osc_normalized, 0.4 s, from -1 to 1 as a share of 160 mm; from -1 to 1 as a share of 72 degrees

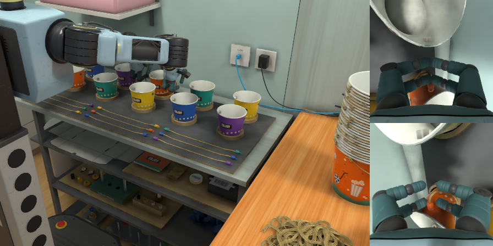R 651 -158 71, 50 9 -86, -87 7 -50, 15, tips 19 -16 109, 19 16 109, -19 16 109, -19 -15 109. L 651 15 80, 53 8 -84, 85 -6 53, 0, tips 19 4 110, 19 -7 111, -19 -6 110, -19 6 110. Base. Camera -575 -930 707, 75 44 -50, 52 -86 1

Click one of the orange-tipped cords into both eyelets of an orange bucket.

[0.002, -0.006, 0.000, 0.000, 0.000, 0.000, 0.73, 0.000, 0.000, 0.000, 0.000, 0.000, 0.000, 0.000, 0.000, 0.000, 0.000, -0.008, 0.000, 0.007, 0.021, -0.006, 0.000, 0.000, 0.000, 1.00, 0.000, 0.000, 0.000, 0.000, 0.000, 0.000, 0.000, 0.000, 0.000, 0.000, 0.000, 0.000, 0.000, 0.000, 0.000]
